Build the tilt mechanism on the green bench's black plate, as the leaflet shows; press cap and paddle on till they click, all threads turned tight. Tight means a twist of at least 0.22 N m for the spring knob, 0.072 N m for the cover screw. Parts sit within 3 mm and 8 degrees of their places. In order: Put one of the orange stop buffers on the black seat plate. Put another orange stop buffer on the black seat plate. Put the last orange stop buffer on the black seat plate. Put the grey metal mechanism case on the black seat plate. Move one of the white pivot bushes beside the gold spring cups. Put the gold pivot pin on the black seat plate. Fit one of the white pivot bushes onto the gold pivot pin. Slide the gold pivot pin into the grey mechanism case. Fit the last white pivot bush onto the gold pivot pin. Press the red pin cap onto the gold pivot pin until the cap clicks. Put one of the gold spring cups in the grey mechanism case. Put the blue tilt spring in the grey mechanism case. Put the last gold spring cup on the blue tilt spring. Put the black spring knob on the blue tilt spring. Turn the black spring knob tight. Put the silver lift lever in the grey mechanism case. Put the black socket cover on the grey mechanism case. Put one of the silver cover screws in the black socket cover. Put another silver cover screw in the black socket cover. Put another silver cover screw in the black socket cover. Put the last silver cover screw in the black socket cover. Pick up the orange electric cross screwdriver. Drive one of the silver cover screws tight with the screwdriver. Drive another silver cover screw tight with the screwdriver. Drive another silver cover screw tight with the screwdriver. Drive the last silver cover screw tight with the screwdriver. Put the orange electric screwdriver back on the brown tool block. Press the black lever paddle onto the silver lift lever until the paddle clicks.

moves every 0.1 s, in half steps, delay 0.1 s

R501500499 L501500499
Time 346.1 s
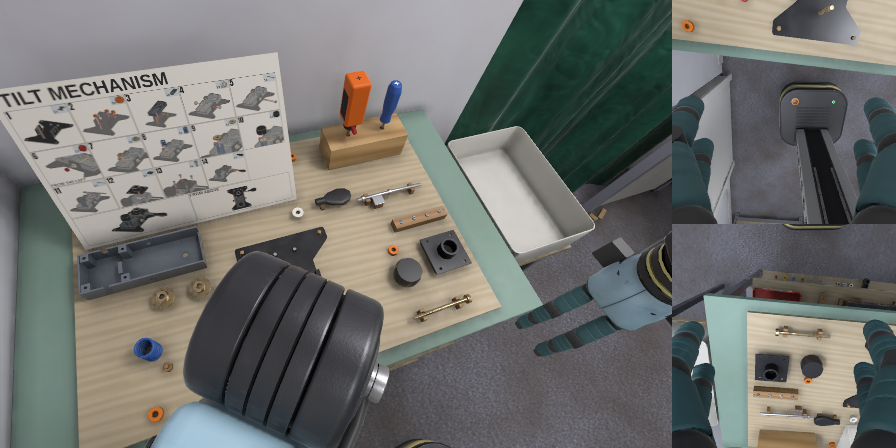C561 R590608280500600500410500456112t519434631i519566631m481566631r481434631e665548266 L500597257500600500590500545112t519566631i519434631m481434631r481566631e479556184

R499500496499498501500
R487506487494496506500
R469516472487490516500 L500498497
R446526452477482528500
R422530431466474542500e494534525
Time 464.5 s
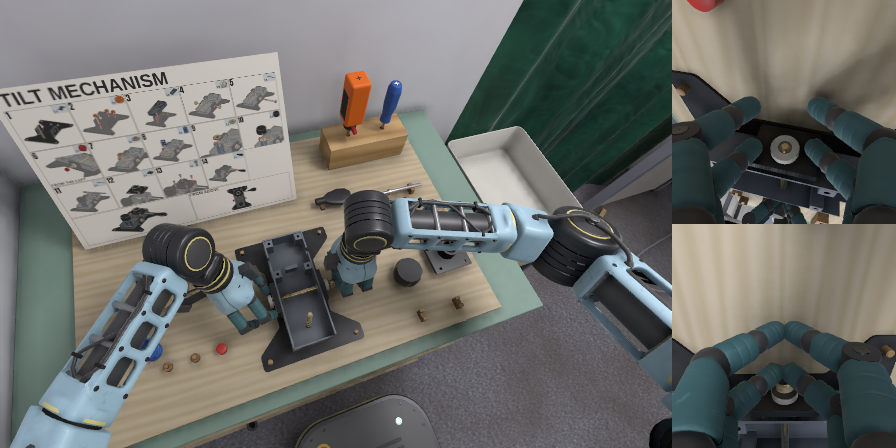C561 R523661309500600500535500406000t519494630i519507630m481505630r481492630e600610305 L483664294541591493466523591033t519525631i519475631m481474631r481525631e443610223

Lm500502500
hold
L499498499r500501500
L492500494
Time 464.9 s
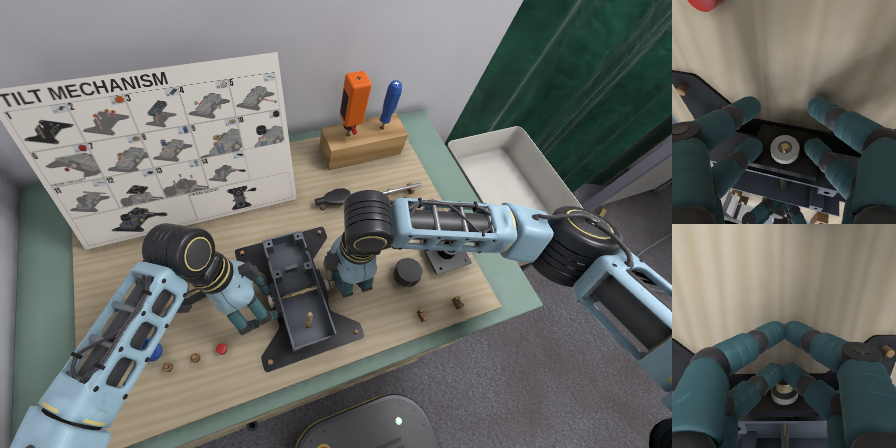C561 R523661309500600500535500406000t519494630i519507630m481505630r481492630e600610305 L483663294541591493466523591033t519525631i519475631m481475631r481525631e443610223

L484500493
L483498491r500499500
L489498494m500499500
L496498496
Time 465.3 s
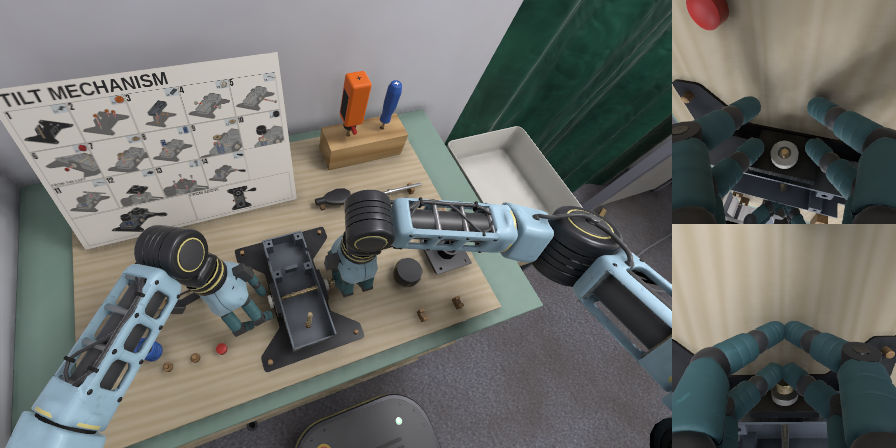C561 R523661309500600500535500406000t519494630i519507630m481505630r481492630e600610305 L480664293541591493466523591033t519524631i519475631m481476631r481525631e443610222

hold
Lt500499500i500501500m500501500r500498500
Lt500489500i500512500m500512500r500488500
R501500499r500504499 Lt500489500r500488500
Lt500499499i500502499m500502499r500497499
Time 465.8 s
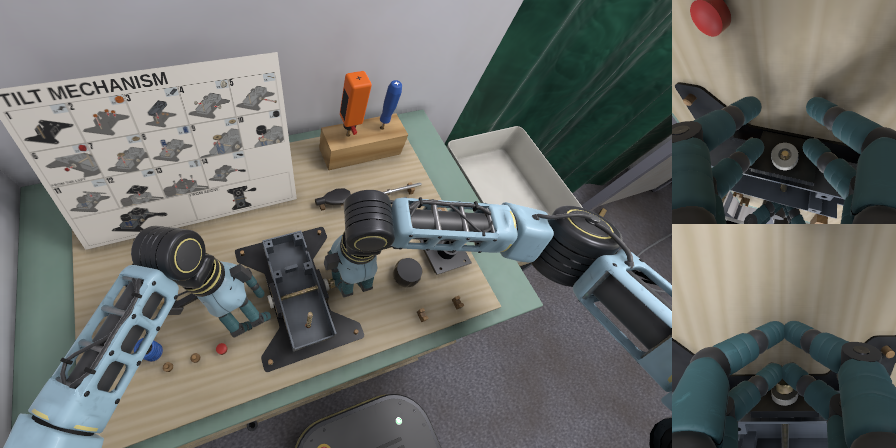C561 R523661309500600500535500406000t519494630i519507630m481505630r481492630e600610305 L480664292541591493466523591022t519519631i519480631m481480631r481519631e443610221

Lt500495498i500509497m500509497r500490497
L501500499t500498500i500502500m500502500r500499500
Lt500493499i500510497m500510497r500490497
Lt500490496i500515493m500516493r500484493
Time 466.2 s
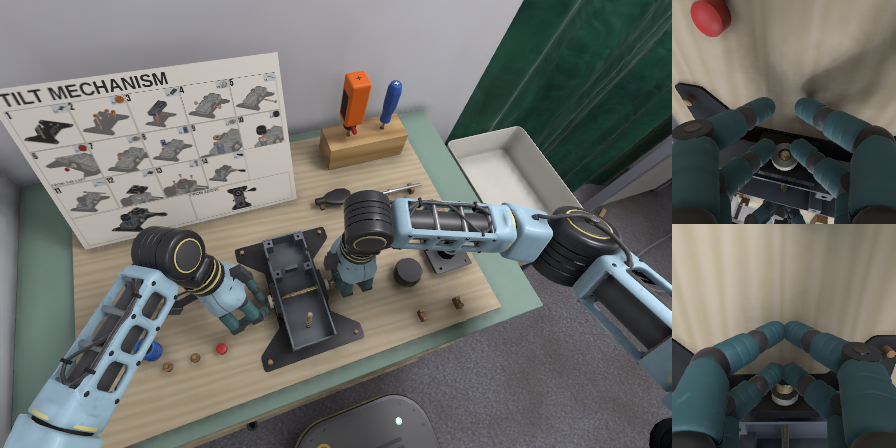C561 R523662309500600500535500406000t519494630i519507630m481505630r481492630e599610305 L480664292541591493466523591010t519514630i519487630m481487630r481512630e443610221

L501498499t500486494i500521490m500521490r500478489
Lt500501501i500498501m500499501r500501501
Li500495503
Lt500504502i500494503m500496502r500504502
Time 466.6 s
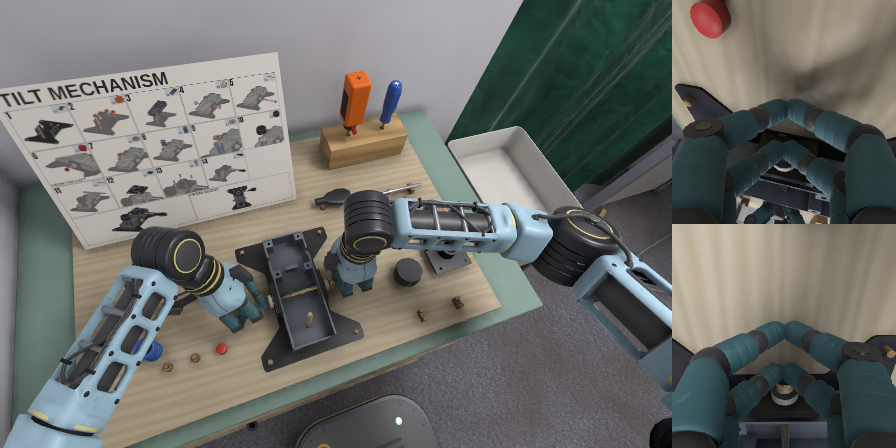C561 R523662309500600500535500406000t519494630i519507630m481505630r481492630e599610305 L480664292541591493466523591000t519509629i519494627m481493628r481506628e443610221

Lt500503502i500494503m500495502r500505502
Lm500496502
L504498499
hold
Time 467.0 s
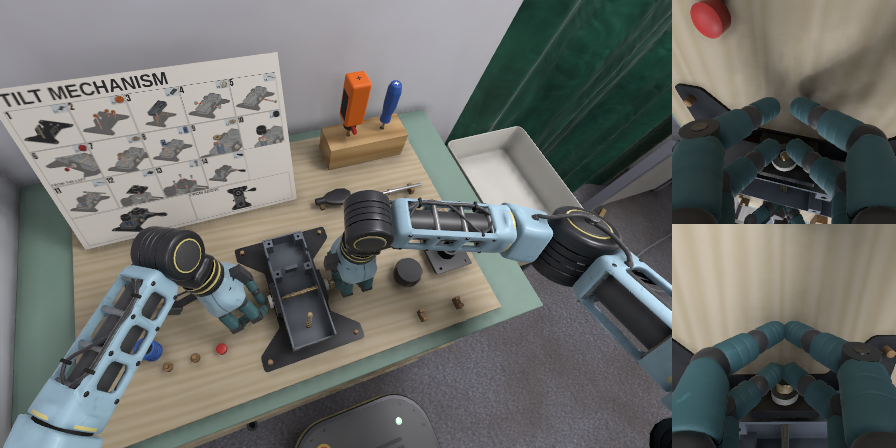C561 R523662309500600500535500406000t519494630i519507630m481505630r481492630e599610305 L480664292541591493466523591008t519512631i519488631m481488631r481511630e443610221

Rr500503499 L506498500
hold
L507498501
L510498501
